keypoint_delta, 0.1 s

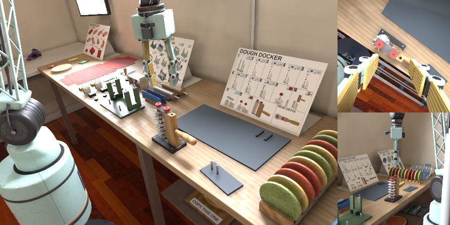R -71 372 889, 1 100 -1, 92 -1 -40, 70. Camera 672, -6 50 87, 99 13 0

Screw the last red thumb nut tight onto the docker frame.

R502486500496499500496500500
